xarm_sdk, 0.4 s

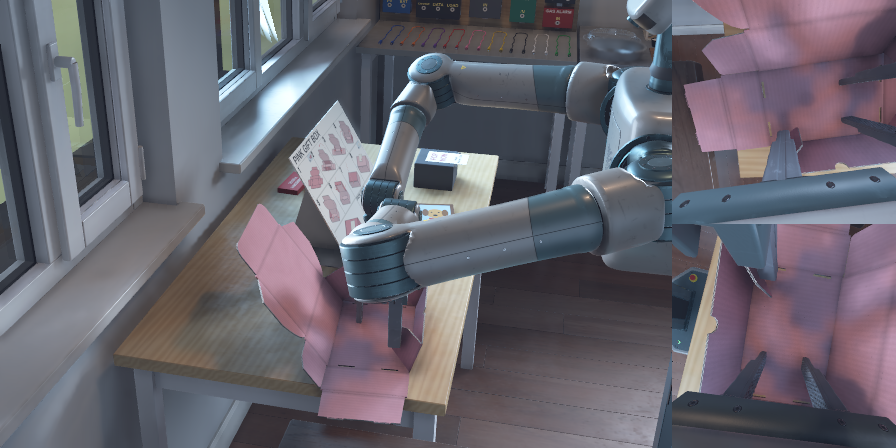R 537 -45 16, -1 14 -99, 100 10 0, 64. L 482 84 52, 0 0 -100, 9 -100 0, 0. Base. Camera 286 1499 1000, 19 -88 -44, -98 -22 0
right.set_servo_cartesian([537.1, -45.3, 16.2, 180.0, -7.9, 95.5])
right.set_gripper_position(426)
left.set_servo_cartesian([482.1, 83.9, 52.0, -179.8, 0.1, 5.4])
left.set_gripper_position(0)
base.move(0.0, 0.0, 0.0)

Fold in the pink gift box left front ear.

right.set_servo_cartesian([537.1, -45.7, 9.1, 179.9, -7.9, 95.5])
left.set_servo_cartesian([536.3, 172.0, 61.9, -180.3, -4.0, 5.4])
base.move(0.0, -0.1, 0.0)
